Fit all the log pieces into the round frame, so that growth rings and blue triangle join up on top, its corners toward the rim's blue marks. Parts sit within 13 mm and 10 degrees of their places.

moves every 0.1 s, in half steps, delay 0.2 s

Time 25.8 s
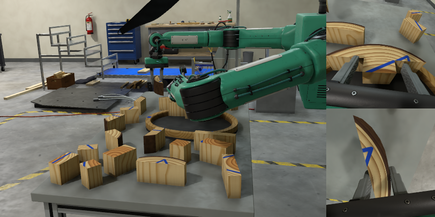C516 R488592683499600501402500482033e582541688 L526594598532549581593501463082e522557461

R533478375500468500500 L469472415482586519500
R537492370498468499500 L461488406484588523500
R535498369498468499500 L456498405485586524500
R535498369498468499500 L454502405488586527500e487462551
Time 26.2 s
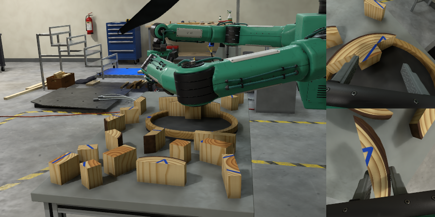C516 R493584660499600501408500462033e583537689 L520586583562565544556502417082e519550470

R535498366500468500500 L451504405493588531500e490458541
R537498367500468500500 L447504407499588530500e494454526
R537498367500468500500 L444504407502586530500e497434513
R535498369498468499500 L441504408507586529500e501418498
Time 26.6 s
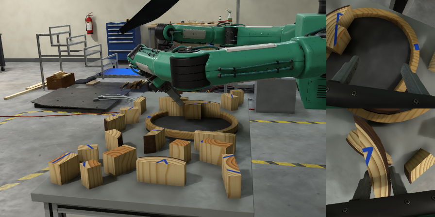C516 R500584633499600501419500442033e579538686 L510586564561579500498502400082e516542479

R535498369498468499500 L441502411511586527500e508420481
R537498370500468500500 L442504413515586525500e512448463
R537496370500468500500 L439502416519586524500
R536498371500470500500 L441502421520584519500
